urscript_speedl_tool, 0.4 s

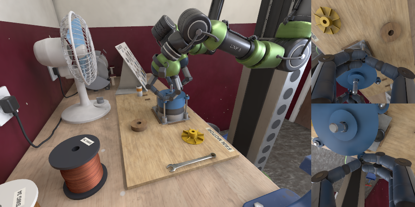R 86 210 579, 3 100 -4, -65 5 76, 2, tips 0 -13 129, 12 9 131, -12 4 130. L 24 210 459, -4 100 1, -96 -4 27, 2, tips 0 13 129, 12 -4 130, -12 -8 131. Base. Camera 322, -2 44 90, 100 3 0

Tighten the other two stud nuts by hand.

speedl(in_tool([0.003, -0.011, 0.001, 0.00, 0.11, 2.09]), a=5) # right
rq_move(254) # right
set_thumb([0.000, 0.034, -0.029]) # right
set_index([0.000, -0.032, -0.020]) # right
set_middle([0.000, -0.029, -0.021]) # right
speedl(in_tool([-0.004, 0.011, 0.001, -0.01, -0.09, 2.08]), a=5) # left
rq_move(255) # left
set_thumb([0.000, -0.051, -0.046]) # left
set_index([0.000, 0.044, -0.034]) # left
set_middle([0.000, 0.039, -0.031]) # left
set_base([0.000, 0.000, 0.000])
